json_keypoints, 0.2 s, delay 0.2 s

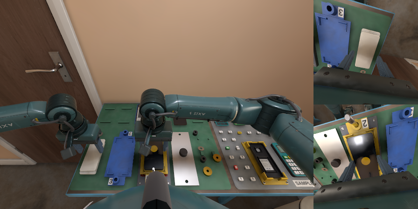R 359 9 64, -1 0 -100, 0 100 0, 64. L 358 239 52, 1 0 -100, 0 100 0, 65. Base. Head 0 43. Camera 112 0 503, 73 0 -68, 0 -100 0
{"right": {"points": [359.7, 9.8, 184.3, 359.2, -32.8, 64.4, 358.9, 51.6, 64.1]}, "left": {"points": [357.6, 239.3, 172.0, 358.2, 281.1, 51.8, 358.5, 196.4, 52.2]}, "base": [0.0, 0.0, 0.000], "head": [-0.001, 0.751]}

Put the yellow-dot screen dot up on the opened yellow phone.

{"right": {"points": [360.1, 9.3, 179.5, 359.5, -30.5, 59.7, 359.3, 48.1, 59.4]}, "left": {"points": [357.9, 239.4, 160.8, 358.3, 281.1, 40.6, 358.5, 196.3, 41.1]}, "base": [-0.2, 0.2, 0.000]}
